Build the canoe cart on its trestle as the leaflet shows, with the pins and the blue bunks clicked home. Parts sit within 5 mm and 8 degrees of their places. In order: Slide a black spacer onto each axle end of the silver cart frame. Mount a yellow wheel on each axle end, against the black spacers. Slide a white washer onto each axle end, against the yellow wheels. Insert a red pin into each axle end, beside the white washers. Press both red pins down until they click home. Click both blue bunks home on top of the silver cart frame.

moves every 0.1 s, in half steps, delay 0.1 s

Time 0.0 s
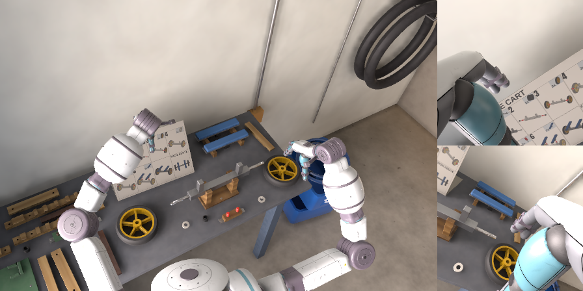C551 R609841505500600500456500590119t521486652i530630654m506630655e666869421 L446837528500600499544499410119t522514652i530370654m506370654e400833417

hold
R500496500 L500496500
R500488498e497494504 L500486498e505510511
R500476498e497484504 L502472498e510510514
R500464498e499472504 L502464498e514500514
R500456498e497466508 L502454498e516488512
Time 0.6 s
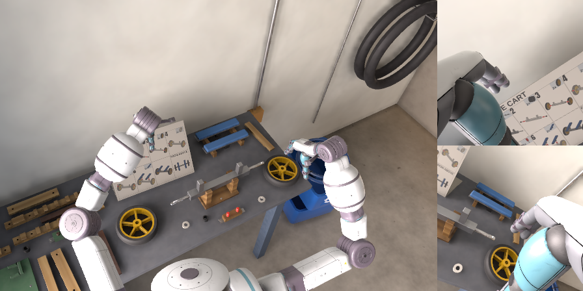C551 R609838505500600500456500590119t521486652i530630654m506630655e666867422 L446833528500600500543500410119t522514652i530370654m506370654e401834419

R502446498502500500500e495458509 L500446498e521480511
R500448500e497458506 L500450500e517476508
R500454500e498456502 L500454500502500502500e515474506
R500456500e500456500 L500456500e512472504
R500462500e500460500 L500460500e512472504
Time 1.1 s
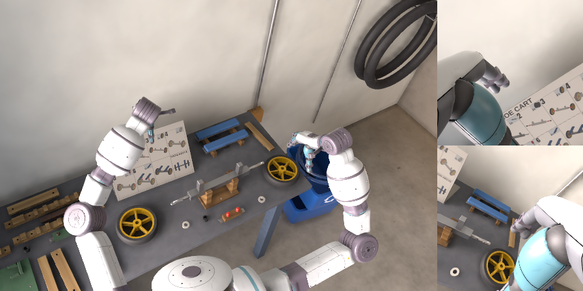C551 R610825505500600500456499590119t521486652i530630654m506630655e665857423 L446820527500600500544500410119t522514652i530370654m506370654e405828421

R500462500e500462500 L500462500e512472504
R500462500e500462500 L502464500e512472504
R500460500e500460498 L502460500e512470502
R500462500e500460498 L500462500e510472501
R500462500e500460498 L500460500e510470501
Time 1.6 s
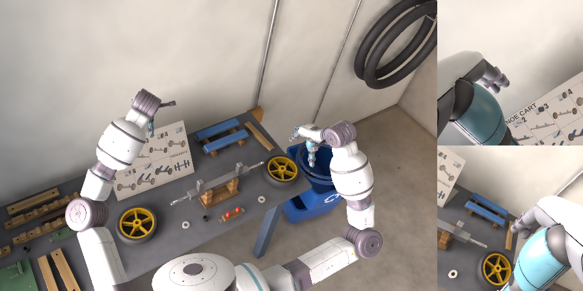C551 R610815505500600500456500590119t521486652i530630654m506630655e665847423 L446810527500600500544500410119t522514652i530370654m506370654e409821422

R500462500e500460498 L500460500e510470501
R500460500e503460496 L500460500e510470501
R500458498e503458496 L500460500e512468502
R500458498e503456496 L500458500e512468500
R500460500e503456494 L500458498e512468500
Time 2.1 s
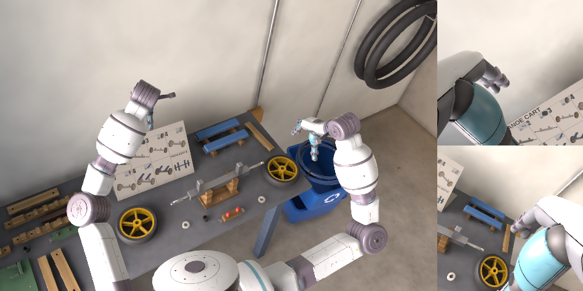C551 R610804505500600501456499590119t521486652i530630654m506630655e665836423 L446799527500600500544500410119t522514652i530370654m506370654e412813422

R500458500e503454494 L500456498e512466500
R500456500e503452492 L500458500e514466500
R500454500e503450492 L500456502e518466501
R500460502e505450491 L500462502e518470501
R500470502e506456487 L499474504e516476498
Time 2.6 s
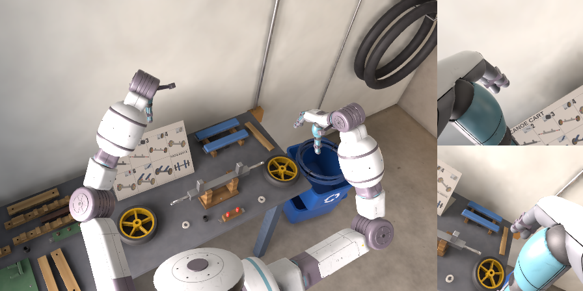C551 R610793505500600500456500590119t521486652i530630654m506630655e666823421 L446788527500600500544500410119t522514652i530370654m506370654e415804422

R499482504e506468489 L499488504e514490500
R499496504498500500500e503484494 L499502504498500500500e513506506
R499504504 L499508504e509512505
hold
hold
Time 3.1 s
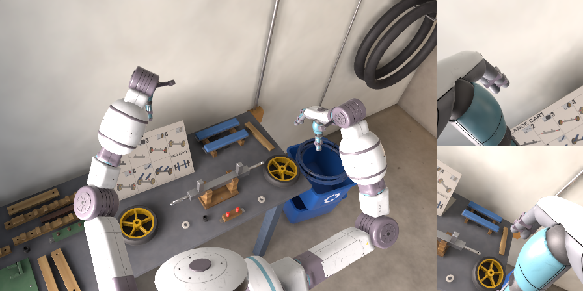C551 R610791506500600499456501590119t521486652i530630654m506630655e667817419 L446787528500600499544499410119t522514652i530370654m506370654e419803423

hold
hold
B500499500
B501496501
B501492501
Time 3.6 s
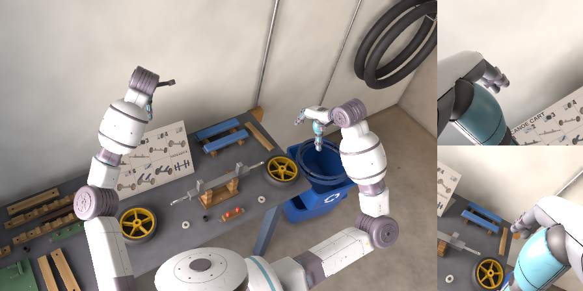C551 R610790505500600500456500590119t521486652i530630654m506630655e667817419 L446786528500600499544500410119t522514652i530370654m506370654e419802423

B502489501
B502485502
B503482503
B503478503
B504476503
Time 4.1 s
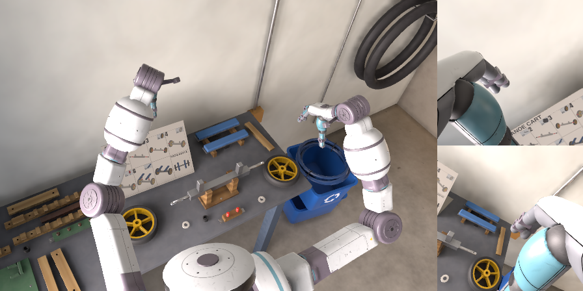C551 R614790510500600500456500590119t521486652i530630654m506630655e671817424 L450786531500600499544500410119t522514652i530370654m506370654e424802426

B505473504
B505470504
L500500502 B505468504
B506466504
B506464505
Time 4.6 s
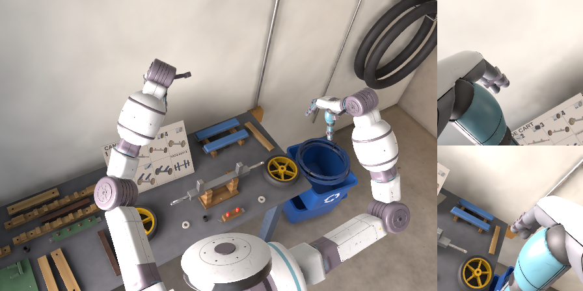C551 R624790520500600500454501589119t521486652i530630654m506630655e682817434 L459786539500600499546499411119t522514652i530370654m506370654e434802433

B506462505
B506461506
R500500500 B507460506
R500500500 B507459506
B507459505
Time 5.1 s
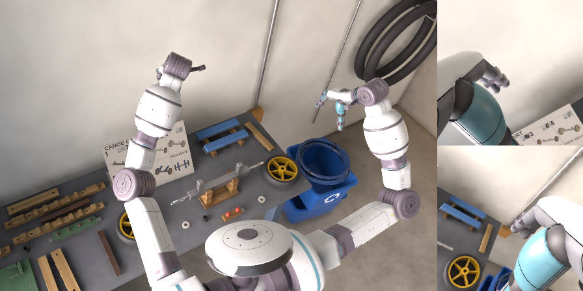C551 R637790534500600500453500588119t521486652i530630654m506630655e696817449 L472786550500600499547500412119t522514652i530370654m506370654e448802443

B507459505
B507459505
B506459506
B506460506
B506462506
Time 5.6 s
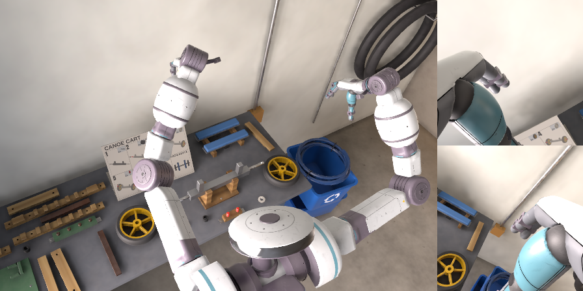C551 R650790549500600500451500587119t521486652i530630654m506630655e711817465 L485786561500600499549499413119t522514652i530370654m506370654e463802454

B506463505
B506465504
B506467504
B505469504
B505472504
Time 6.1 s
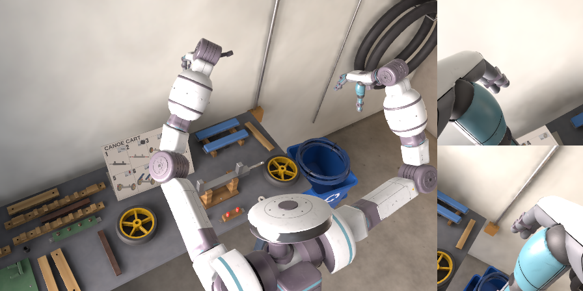C551 R661790562500600499450500586119t521486652i530630654m506630655e724817479 L496786572500600499550499414119t522514652i530370654m506370654e477802464

B504474504
B504477503
B503480503
B503484502
B502487502
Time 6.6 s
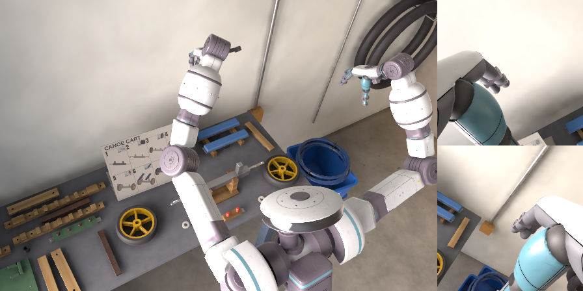C551 R669790571500600499448500586119t521486652i530630654m506630655e733817490 L503786579500600499552499414119t522514652i530370654m506370654e486802471

B502491501
B501494501
hold
hold
hold
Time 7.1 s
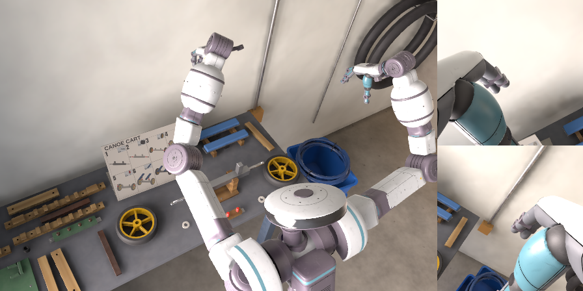C551 R671790574500600499448500586119t521486652i530630654m506630655e736817493 L505786581500600499552499414119t522514652i530370654m506370654e489802474

hold
R498502502
R493506505
R487508506
R483510508
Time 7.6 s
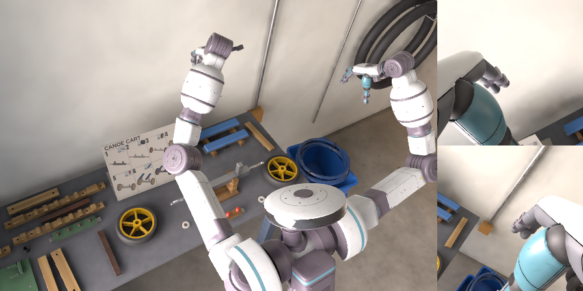C551 R669791574500600500448500586119t521486652i530630654m506630655e735817493 L505786580500600499552500414119t522514652i530370654m506370654e488802474

R477514509
R470518512502500502500
R465522515
R464526515
R459528516
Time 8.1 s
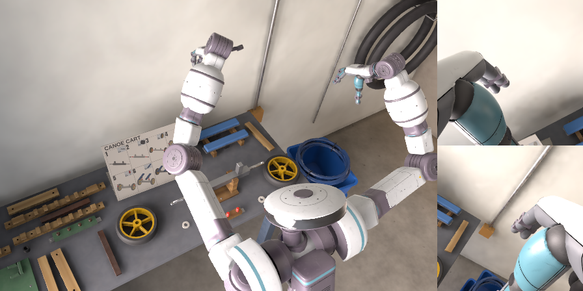C551 R662795577499600500448500585119t521486652i530630654m506630655e735816494 L505786580500600499552500414119t522514652i530370654m506370654e489802474

R453532516502500502500
R451536515
R450540513502498502500
R448544513501498504500e497498504
R446548512e498498502
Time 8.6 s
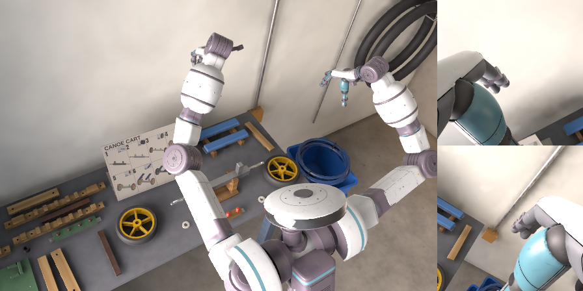C551 R650804581499600501447499585119t521486652i530630654m506630655e734815496 L505786580500600499552500414119t522514652i530370654m506370654e489802474

R446550510501500504500e497498504
R444556508499498506500e495502503
R445558504499498506500e497504504
R445558502499498506500e497504504
R448560499499498506500e503482492 Le500502500
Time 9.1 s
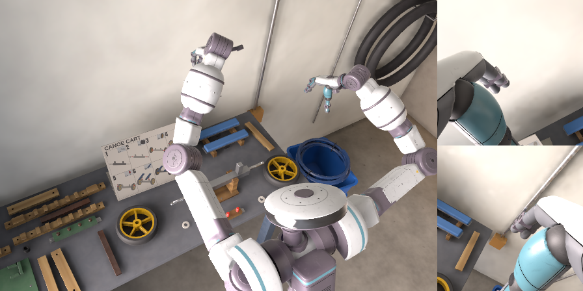C551 R636818583495600500447497585119t521486652i530630654m506630655e733815497 L505786580500600499552499414119t522514652i530370654m506370654e488802473

R450564495497498508500e504480488
R447572490497500510500e504478488
R437594485495500509500e506478489
R432604480494500513500e508476483
R431614476492500513500e508480487
